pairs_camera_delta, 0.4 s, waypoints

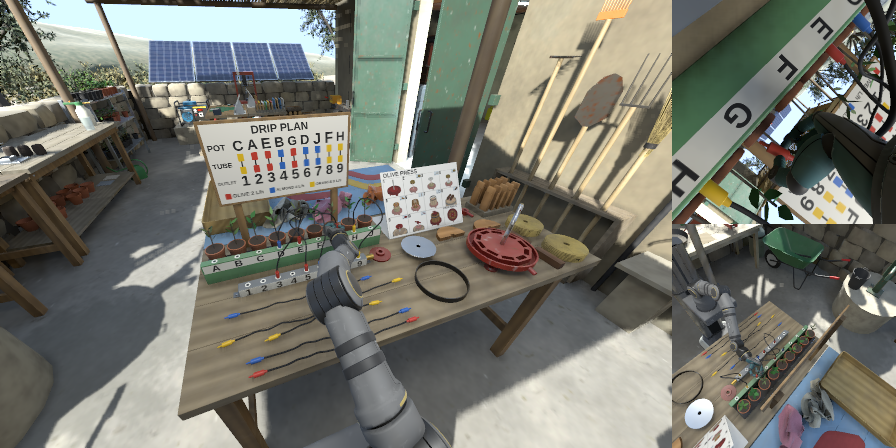R 5 1 944, 38 -42 83, -93 -21 32, 2, tips 14 28 90, 16 47 92, 5 38 53. Base. Head -20 34. Camera 1513, 0 -82 -57

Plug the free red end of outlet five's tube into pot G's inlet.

position x=-1 y=+4 z=+1 rotation rx=-1.8 ry=-3.6 rz=+6.2 grip=-2 thumb thumb_x=+1 thumb_y=+8 thumb_z=-4 index index_x=+1 index_y=-8 index_z=-4 middle middle_x=+0 middle_y=+0 middle_z=+0 | base forward=+0 left=+0 turn_left=+0.0
